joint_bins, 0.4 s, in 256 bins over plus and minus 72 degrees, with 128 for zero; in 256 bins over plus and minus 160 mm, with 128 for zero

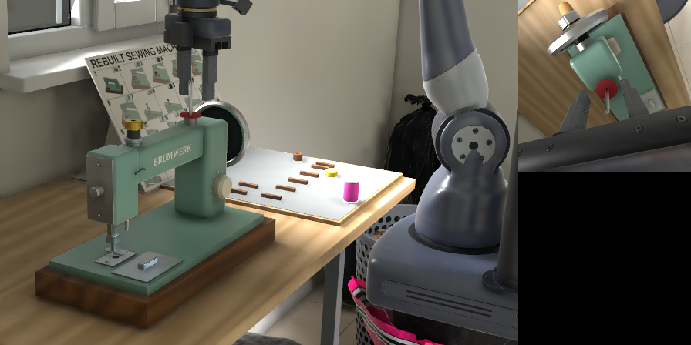R joints -19 24 74 0 82 125, 481 149 278, -1 -1 -100, -96 26 1, 45. Torso joints 513. Base. Camera -222 1313 558, 43 -85 -29, -89 -46 4

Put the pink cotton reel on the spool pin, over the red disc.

144 114 140 128 129 117 104 128 128 128 128
